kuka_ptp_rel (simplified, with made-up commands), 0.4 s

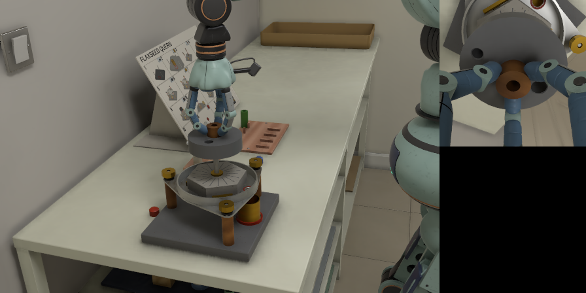R joints -35 33 87 -3 57 -56, 459 318 240, 1 0 -100, -5 100 0, 26, tips 0 -21 146, 17 11 146, -19 11 146. Torso joints 318. Base. Camera 87 1248 647, 33 -85 -41, -94 -34 -5

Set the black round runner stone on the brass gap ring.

PTP_REL {A1 0.06, A2 0.63, A3 0.35, A4 -0.02, A5 -0.98, A6 -0.01}
GRIP(11.3)
